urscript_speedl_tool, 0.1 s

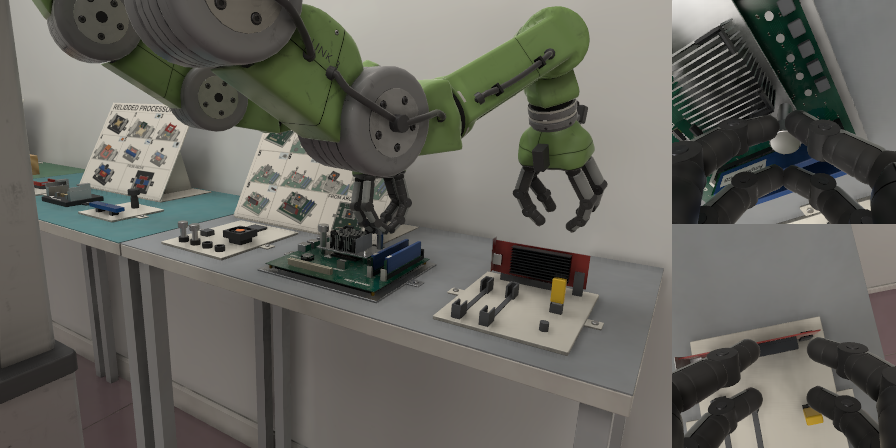R 336 172 743, 30 90 30, 71 0 -71, 30, tips 18 -23 147, 18 23 147, -18 23 147, -18 -23 147. L 88 239 905, 9 98 -18, 90 0 43, 3, tips 23 8 143, 18 -11 145, -18 -6 144, -18 6 144. Base. Camera 1192, 0 25 97, 100 -1 0

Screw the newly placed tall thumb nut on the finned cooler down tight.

speedl(in_tool([-0.002, 0.008, -0.001, 0.00, 0.00, 0.00]), a=5) # right
rq_move(195) # right
set_thumb([0.000, 0.000, 0.000]) # right
set_index([0.000, 0.000, 0.000]) # right
set_middle([0.000, 0.000, 0.000]) # right
set_ring([0.000, 0.000, 0.000]) # right
speedl(in_tool([-0.008, 0.000, 0.000, 0.00, 0.00, 0.00]), a=5) # left
rq_move(190) # left
set_thumb([-0.002, 0.031, 0.006]) # left
set_index([0.000, -0.027, 0.003]) # left
set_middle([0.000, 0.000, 0.000]) # left
set_ring([0.000, 0.000, 0.000]) # left
set_base([-0.001, -0.001, -0.01])
